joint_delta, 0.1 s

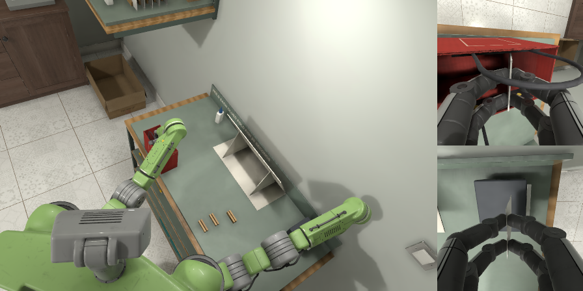R joints 47 56 40 12 57 -139 137, 507 -627 1001, 4 5 -100, -63 -77 -7, 0, tips 19 -9 146, 18 3 146, -18 2 146, -18 -9 146. L joints -13 27 49 46 21 -133 -76, 673 176 979, 30 39 -87, 52 70 50, 0, tips 19 6 147, 18 -7 146, -18 -8 146, -18 5 147. Torso joints 647. Base. Camera -58 -177 2108, 58 6 -81, 31 -94 15

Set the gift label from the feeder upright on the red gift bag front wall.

R500500501500500500500500t500509496i500488494m500488494r500513494 L500493492504492516497500t500491496i500515493m500513494r500487494 B500500500
